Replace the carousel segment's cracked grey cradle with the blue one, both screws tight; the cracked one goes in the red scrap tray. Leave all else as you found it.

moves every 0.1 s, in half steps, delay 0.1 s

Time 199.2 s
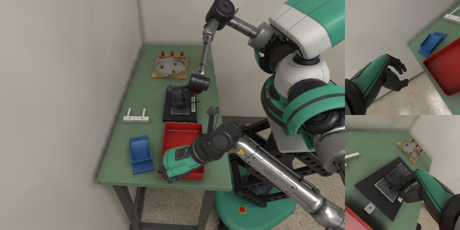C544 R518655424501600505481495598000t515538624i524554625m506553626r490543556l478541551e552574468 L506631322500600500600500493021t515471624i524435625m506436625r490460566l478461560e596603270

R502502499502506499500
R501500497502510499500
R500500500500500500500
R501502502500492500500
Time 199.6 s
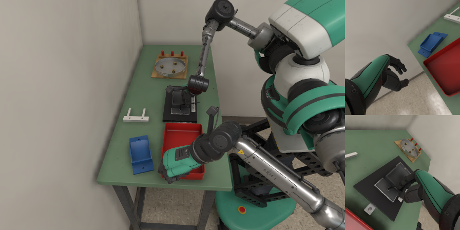C544 R518656424501600506485494599000t515538624i524553625m506553626r490543556l478541551e551575467 L506631322500600500600500493021t515471624i524435625m506436625r490460566l478461560e596603270

R502502499500504500500
R502500495500516500500
R500500500500502500500
R500502504500482500500
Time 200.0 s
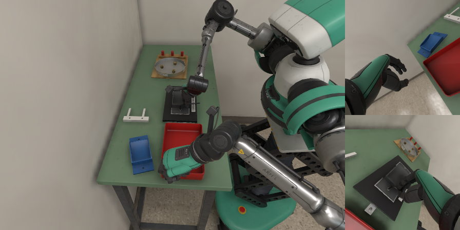C544 R518656424501600506488495599000t515538624i524553625m506553626r490543556l478541551e551575466 L506631322500600500600500493021t515471624i524435625m506436625r490460566l478461560e596603270

R501502502500494500500
R501500497500514500500
R499500498500508500500e498500492
R499500503500488500500e506488504
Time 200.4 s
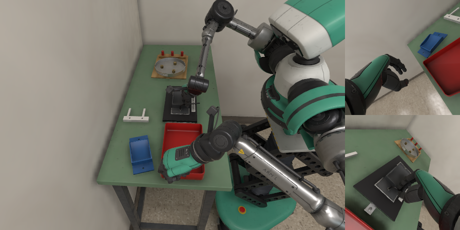C544 R518657424501600506487495599000t515538624i524553625m506553626r490543556l478541551e551575467 L506631322500600500600500493021t515471624i524435625m506436625r490460566l478461560e596603270

R498500505500476500500t503516495m500491495
R497500508500474500500
R498500505500484500500
hold
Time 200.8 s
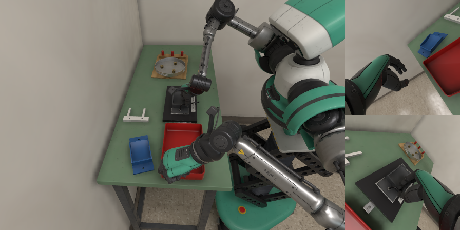C544 R518656425501600506473494596000t515538625i524553625m507553625r490543556l478541551e552574469 L506631322500600500600500493021t515471624i524435625m506436625r490460566l478461560e596603270

hold
hold
hold
R498500505498480501500
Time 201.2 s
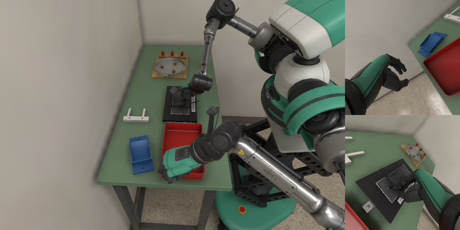C544 R518656425501600506471495596000t515538625i524553625m507553625r490543556l478541551e552573469 L506631322500600500600500493021t515471624i524435625m506436625r490460566l478461560e596603270

R494500510498458501500
R490500516499436503500
R486500518499418503500e537480567
R484502517499408503500e546486580
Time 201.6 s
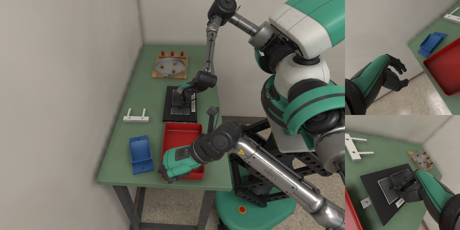C544 R516656427498600505445495584000t515538625i524553625m507553625r490543556l478541551e555572476 L506631322500600500600500493021t515471624i524435625m506436625r490460566l478461560e596603270

R482500513499406503500t503517494i498493498e552498588
R480500510496408502500e554524598
R478500506496408502500e555560609
R478500504498408501500e553570596
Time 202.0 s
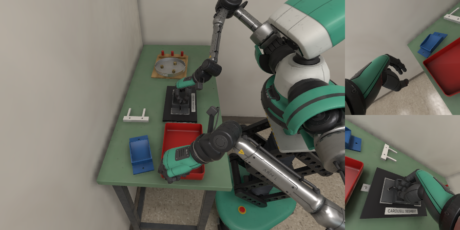C544 R513656430496600501405496530000t515538625i524553625m507553625r490543556l478541551e566572494 L506631322500600500600500493021t515471624i524435625m506436625r490460566l478461560e596603270

R479500502498410501500e548564572
R480500496496416502500
R481500494496424502500
R482500491498430501500
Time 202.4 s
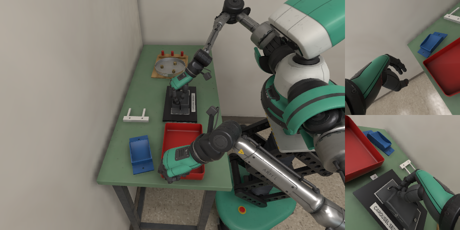C544 R508657430497600497407496464000t516538625i524554626m507553625r490543556l478541551e576584510 L506631322500600500600500493021t515471624i524435625m506436625r490460566l478461560e596603270

R484500490498434501500
R486498489498436501500e484542503
R488498488500432500500e475570499
R490500485500422500500e462576485
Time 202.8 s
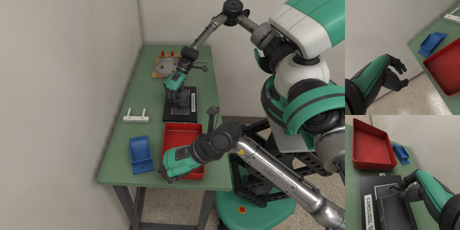C544 R505657428499600495435495424000t516538625i524554626m507553625r490543556l478541551e574589511 L506631322500600500600500493021t515471624i524435625m506436625r490460566l478461560e596604270

R493498481498414501500
R496500478498410501500
R499498474498408501500
R503500474500406500500e436518422
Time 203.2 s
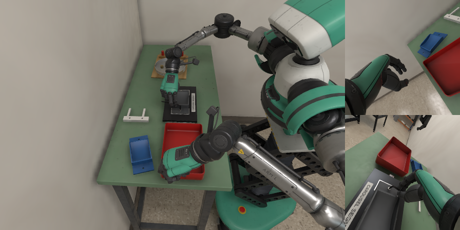C544 R503657424502600495491495401000t516538625i524554626m507553625r490543556l478541551e565601505 L506631322500600500600500493021t515471624i524435625m506436625r490460566l478461560e596603270

R507500477501406502500e438508414
R511500477501406502500e445504409
R515502480501406502500e453504407
R518502482503406501500e462492407
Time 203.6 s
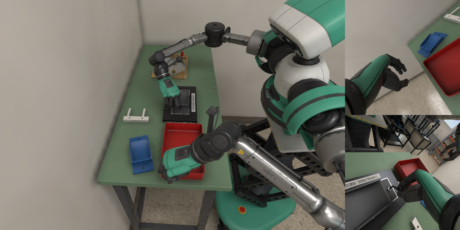C544 R505656419505600497557494418000t516538625i524554626m507553625r490543556l478541551e552604487 L506631322500600500600500493021t515471624i524435625m506436625r490460566l478461560e596603270

R518502487503414501500e474488419
R516502492503432501500e485492441
R512500497503454501500e490494461
R505500502503478501500
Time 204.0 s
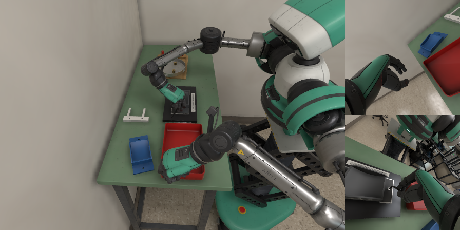C544 R508656416506600500594494466000t516538625i524554626m507553625r490543556l478541551e545603471 L506631321500600500600500493021t515471624i524435625m506435625r490460566l478461560e596603270

hold
R501500502
hold
Rt501517493m498492496
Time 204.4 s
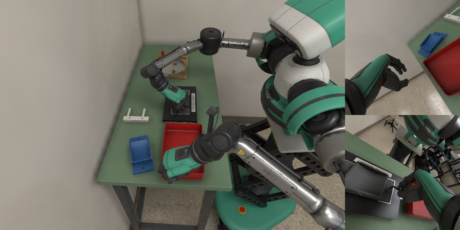C544 R509656416506600501597495475000t516538625i524554626m507553625r490543556l478541551e545603468 L506631322500600500600500493021t515471624i524435625m506436625r490460566l478461560e596603270

R501500502
R501498502
R501494502
R500492500
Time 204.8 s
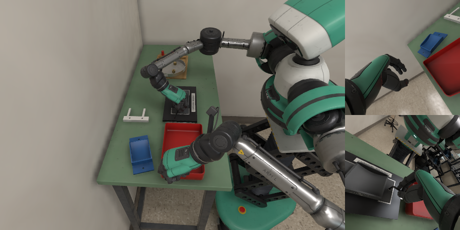C544 R509656416506600501597495475000t515539624i524554626m506553625r490543556l478541551e545603468 L506631322500600500600500493021t515471624i524435625m506436625r490460566l478461560e596603270

R500488500
R499486498500508500500
R496488500500528500500
R489490505500554500500
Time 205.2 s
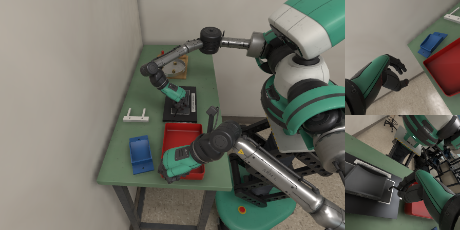C544 R509654416506600501596495473000t515539624i524554626m506553625r490543556l478541551e545602469 L506631322500600500600500493021t515471624i524435625m506436625r490460566l478461560e596603270

R484492512500586500500e524498577
R483494519499608498500e541492602
R485494525497616499500e555490613
R492492524498616501500e571486614
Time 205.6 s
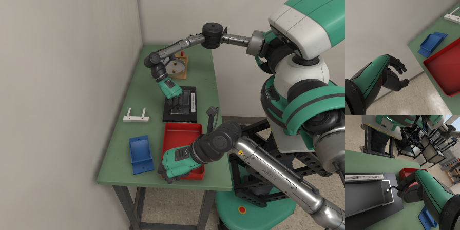C544 R506653418506600499566496425000t515539624i524554626m506553625r490543556l478541551e550601484 L505631322500600500600500493021t515471624i524435625m506436625r490460566l478461560e596603270

R499494525498618501500e581482607
R503494525498612501500e580472588
R508496521498598501500e572466565
R511496517498586501500e559454543
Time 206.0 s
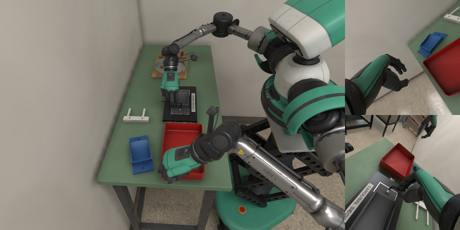C544 R504652423502600496486496401000t515539624i524554626m506553625r490543556l478541551e566597505 L506631322500600500600500493021t515471624i524435625m506436625r490460566l478461560e596603270

R513500514498578501500e546450527 Le502500499
R514498511498574501500
R519500511499570498500e524484513
R518500509499572498500e509512509
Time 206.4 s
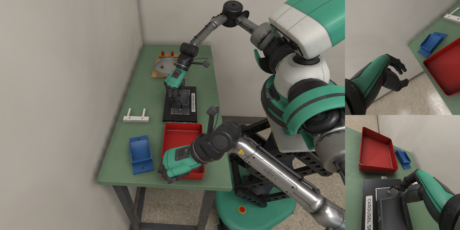C544 R507652426498600495433495426000t515539624i524554626m506553625r490543556l478541551e576587511 L506631322500600500600500493021t515471624i524435625m506436625r490460566l478461560e596603270

R520500508500578500500e495512498
R521500506500584500500
R522498500502592499500t501516494m500492496
R529500495502606499500e430474434
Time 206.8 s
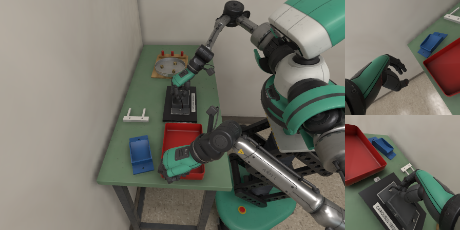C544 R511652428496600495403495474000t515539624i524554626m506553625r490543556l478541551e576588512 L506631322500600500600500493021t515471624i524435625m506436625r490460566l478461560e596603270

R531500490502614499500e415470408
R531502485501616497500e414474386
R528500480503618496500e421480378
R527502474505618496500e440460362
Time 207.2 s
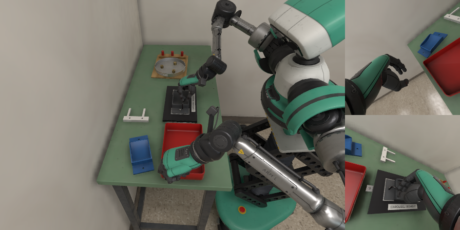C544 R517652426494600499415495552000t515539624i524554626m507553626r490543556l478541551e560583495 L506631322500600500600500493021t515471624i524435625m506436625r490460566l478461560e596603270

R522500472503604496500e469438368
R514498478503576496500e491444400
R506498486501548497500e501464437
R504498494501522497500
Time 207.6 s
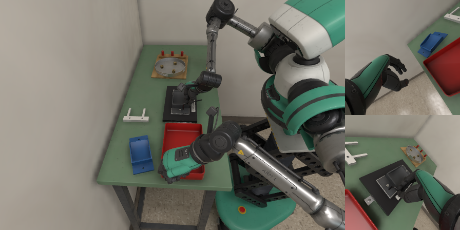C544 R521652422495600504472495596000t515539624i524554626m507553626r490543556l478541551e552573470 L506632321500600500600500493021t515471624i524435625m506436625r490460566l478461560e596603270

hold
hold
hold
hold
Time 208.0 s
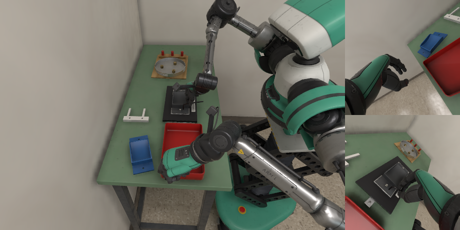C544 R521652421497600505481495598000t515539624i524554626m507553626r490543556l478541551e553571466 L506631322500600500600500493021t515471624i524435625m506436625r490460566l478461560e596603270

hold
R500498500
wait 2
R487510511501500497500
R476518520502500495500
R480516519
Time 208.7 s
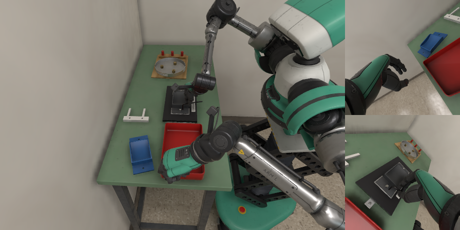C544 R520653422498600505481494598000t515539624i524554626m507553626r490543556l478541551e552572466 L506631321500600500600500493021t515471624i524435625m506436625r490460566l478461560e596603270

R489508510501500497500
R495502504
R500500500
hold
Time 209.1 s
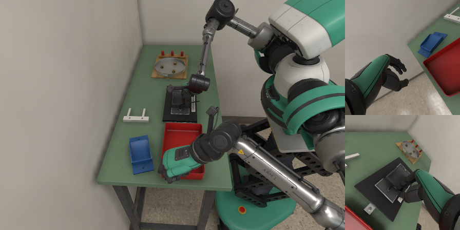C544 R518655424500600506481494598000t515539624i524554626m507553626r490543556l478541551e552574467 L506631322500600500600500493021t515471624i524435625m506435625r490460566l478461560e596603270

R500500500
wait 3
R503500501
R503502501
R501504502
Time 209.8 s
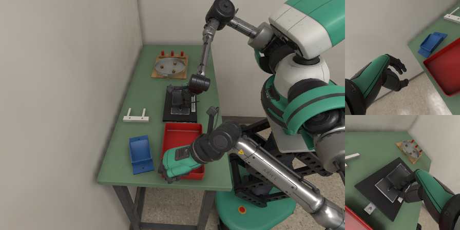C544 R518655424500600506481494598000t515539624i524554626m507553626r490543556l478541551e552574467 L506631322500600500600500493021t515471624i524435625m506436625r490460566l478461560e596603270

R499502503500498500500
R500500504500486500500
R499500507501472502500
R498500510501460502500
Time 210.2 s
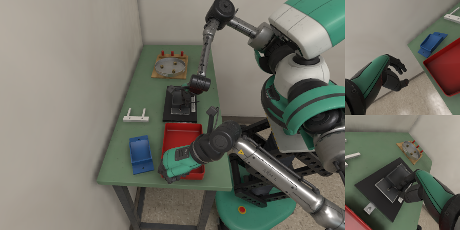C544 R518656425500600506477494597000t515539624i524554626m507553626r490543556l478541551e552574468 L506631322500600500600500493021t515471624i524435625m506436625r490460566l478461560e596603270

R497500512500452500500e518484533
R494500512500448500500e521484539
R492500511500446500500e523486542
R492498511501446502500
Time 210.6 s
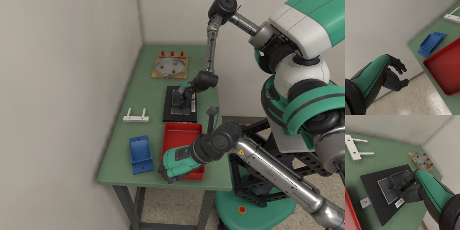C544 R517656427498600506446494584000t515539624i524554626m507553626r490543556l478541551e555571475 L506631322500600500600500493021t515471624i524435625m506436625r490460566l478461560e596603270

R492500511501446502500
R489500510500448500500
R488500508498448501500e532500551
R490500507498448501500e533500551
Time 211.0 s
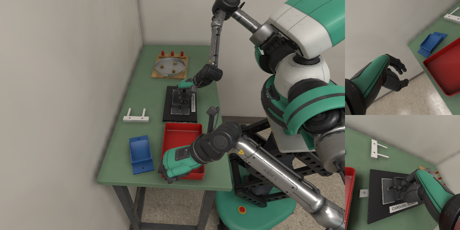C544 R515656429496600505417494556000t515539624i524554626m507553626r490543556l478541551e561570485 L506631322500600500600500493021t515471624i524435625m506436625r490460566l478461560e596603270

R489498505501446502500e532510553
R487498504501446502500e530532561
R487500504500448500500e530548566
R487500504498448501500e531550560
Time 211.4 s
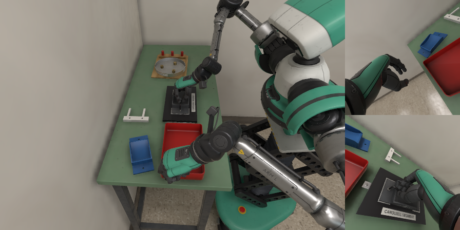C544 R512656430494600503402494518000t515539624i524554626m507553626r490543556l478541551e568573497 L506631321500600500600500493021t515471624i524435625m506436625r490460566l478461560e596603270

R486500503498448501500e531542550
R487498500498448501500e528538540
R488500497500446500500e524528531
R486500498500446500500e519516520
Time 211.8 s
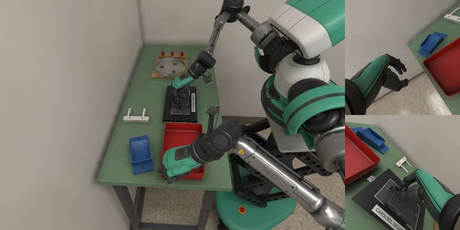C544 R509656430494600500402494479000t515539624i524554626m507553626r490543556l478541551e574582508 L506631322500600500600500493021t515471624i524435625m506436625r490460566l478461560e596603270

R487500495500448500500e512516516
R488500494498448501500e505522511
R490500494498452501500e502520508
R495500498498478501500e497508499
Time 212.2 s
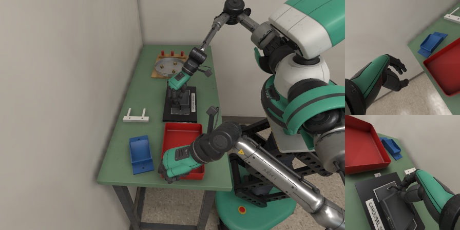C544 R507656429494600498418494443000t515539624i524554626m507553626r490543556l478541551e576586511 L506631322500600500600500493021t515471624i524435625m506436625r490460566l478461560e596603270

R498500501500506500500
R504500503500518500500
hold
R499500498500486500500
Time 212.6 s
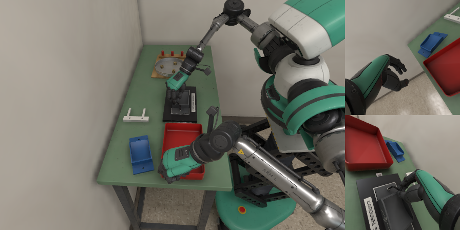C544 R506657429494600497421494440000t515539624i524554626m507553626r490543556l478541551e576586511 L506631322500600500600500493021t515471624i524435625m506436625r490460566l478461560e596603270

R493500495500464500500
R493500495500470500500
hold
hold
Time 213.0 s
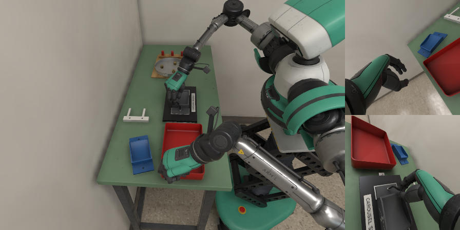C544 R505657428495600496431494428000t515539624i524554626m507553626r490543556l478541551e576587511 L506631322500600500600500493021t515471624i524435625m506436625r490460566l478461560e596603270

hold
hold
hold
R504500503500514500500
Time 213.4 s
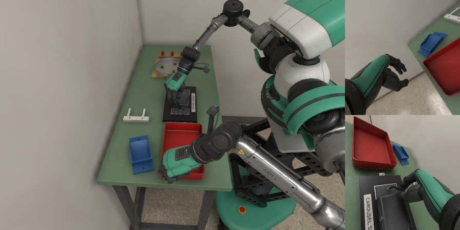C544 R505657428495600496432494427000t515539624i524554626m507553626r490543556l478541551e576587511 L506631322500600500600500493021t515471624i524435625m506436625r490460566l478461560e596603270

R504500505500530500500
R507500505500534500500e504486498
R507500505500526500500e504488500
R503500501500504500500
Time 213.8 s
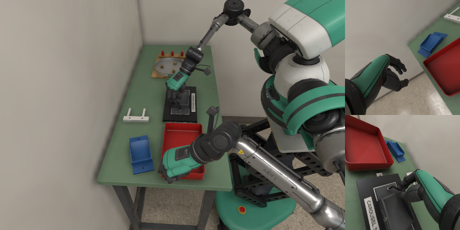C544 R506657429494600497420494440000t515539624i524554626m507553626r490543556l478541551e576586511 L506631322500600500600500493021t515471624i524435625m506436625r490460566l478461560e596603270

R496500497502482499500
R493500495502470499500
R495500494500468500500
R497498495498478501500
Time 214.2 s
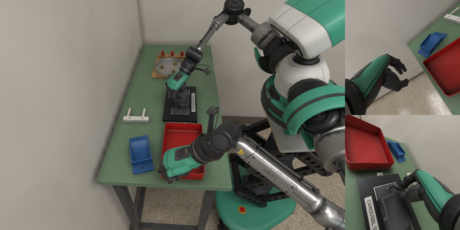C544 R506657429495600497425495434000t515539624i524554626m507553626r490543556l478541551e576585511 L506631322500600500600500493021t515471624i524435625m506436625r490460566l478461560e596603270

hold
hold
hold
hold
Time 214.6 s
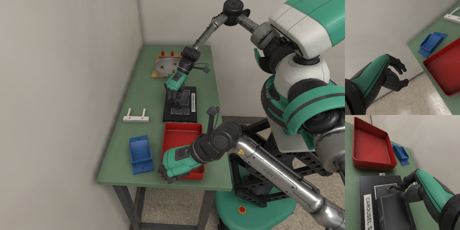C544 R505657428495600496432494427000t515539624i524554626m507553626r490543556l478541551e575586511 L506631322500600500600500493021t515471624i524435625m506436625r490460566l478461560e596603270

R498500496500480500500
R494500492500460500500
R490500489501442497500e474548493
R490500485501426497500e459558480
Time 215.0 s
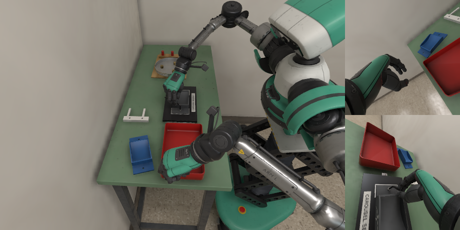C544 R505657427496600496447494415000t515539624i524554626m507553626r490543556l478541551e574589510 L506631322500600500600500493021t515471624i524435625m506436625r490460566l478461560e596603270

R493500481499416498500e449548464
R496500478496410497500e437534444
R501500475499408498500
R506500475500406500500
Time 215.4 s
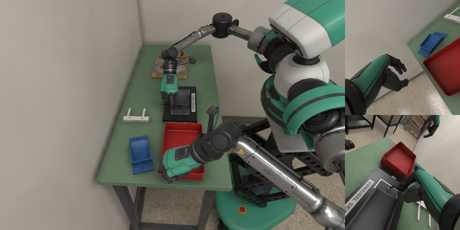C544 R503657422503600494507494400000t515539624i524554626m507553626r490543556l478541551e563599503 L506631322500600500600500493021t515471624i524435625m506436625r490460566l478461560e596603270

R509500478500406500500e439514412
R512500479502408499500e448506405
R515502481503408501500e456502406
R519502484503408501500e467496409
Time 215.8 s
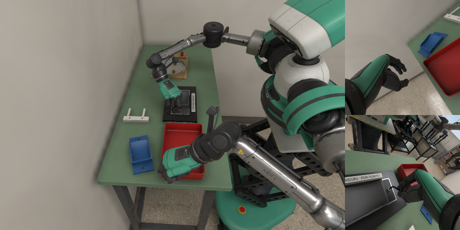C544 R505657417506600497569494428000t515539624i524554626m507553626r490543556l478541551e550602485 L505631322500600500600500493021t515471624i524435625m506435625r490460566l478461560e596603270

R518500491503420501500e477490425
R513500496503440501500t502515495e489490450
R508500498501466502500
R504500500500486500500
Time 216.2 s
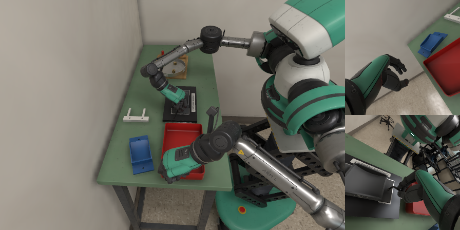C544 R509656415506600500596494474000t515538624i524554626m507553626r490543556l478541551e545601468 L506631321500600500600500493021t515471624i524435625m506436625r490460566l478461560e596603270

R501500502
hold
hold
hold
R501498502
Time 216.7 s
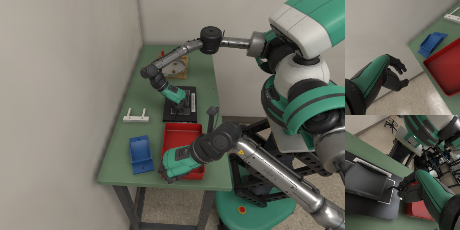C544 R509656415507600501597494476000t515538624i524554626m507553626r490543556l478541551e545601468 L506631322500600500600500493021t515471624i524435625m506436625r490460566l478461560e596603270

R501496502
R501494502
R500490500
R500488500
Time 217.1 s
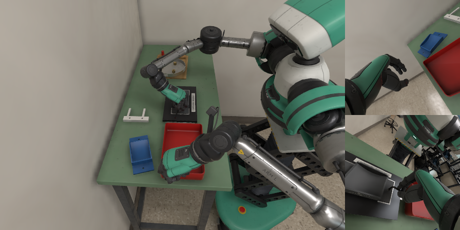C544 R509656416507600501597494476000t515538624i524554626m507553626r490543556l478541551e545601468 L506631322500600500600500493021t515471624i524435625m506436625r490460566l478461560e596603270

R497486499500516500500
R493488503502538499500
R486490509500568500500e518494560
R482492513500596500500e533490591
